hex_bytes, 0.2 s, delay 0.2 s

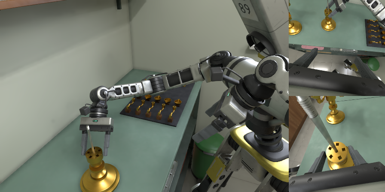R -193 518 489, -6 69 -72, -100 1 9, 67. L 149 338 410, -50 82 28, 50 0 87, 110. Base. Camera 665, -2 52 86, 100 3 0

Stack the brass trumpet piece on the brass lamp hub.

70D7F46AC7028028F164C800800800800800800000800800800
